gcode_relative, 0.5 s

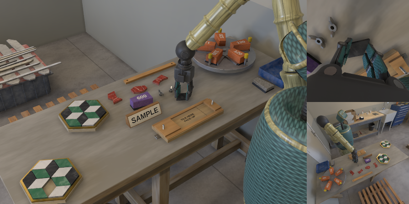R 580 -283 34, -1 0 -100, -100 -6 1, 42. Base. Camera 91 980 1039, 36 -70 -62, -89 -45 0

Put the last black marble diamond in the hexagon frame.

G91 G1 X-0.1 Y0.5 Z5.2 A0.0 B0.0 C0.0 S36.9
